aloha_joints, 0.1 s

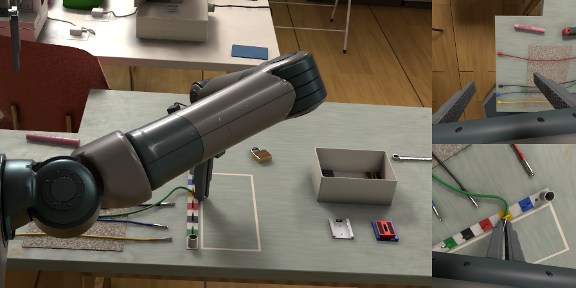R joints -49 115 22 102 101 -58 -22, 517 -541 737, 0 0 -100, 71 -70 0, 5. L joints 109 2 -91 65 108 -98 64, 653 -64 1007, 0 0 -100, 0 -100 0, 128. Torso joints 553. Camera -817 -268 1725, 83 -18 -53, -17 -98 7
[1.910, 0.035, -1.582, 1.129, 1.878, -1.714, 1.117, 1.00, -0.855, 1.999, 0.383, 1.773, 1.771, -1.016, -0.386, 0.04, 0.553]

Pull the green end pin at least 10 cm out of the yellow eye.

[1.910, 0.035, -1.582, 1.129, 1.878, -1.714, 1.117, 1.00, -0.869, 2.009, 0.388, 1.722, 1.837, -1.070, -0.435, 0.00, 0.553]
